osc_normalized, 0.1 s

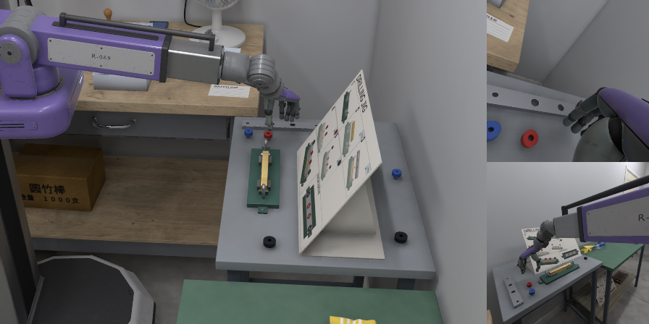R 691 48 918, 0 -1 -100, 62 79 -1, 52, tips 15 14 122, 21 80 123, 4 80 123, -12 80 120, -28 82 106. Base. Camera 510 -1499 1844, 5 82 -57, 100 -5 1

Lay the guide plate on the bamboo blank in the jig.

[0.031, 0.104, -0.021, 0.002, 0.000, 0.173, -0.07, 0.000, -0.010, 0.003, 0.000, 0.011, 0.000, 0.000, 0.006, 0.000, 0.000, 0.000, 0.000, 0.000, 0.000, 0.000, 0.000, 0.000, 0.000]
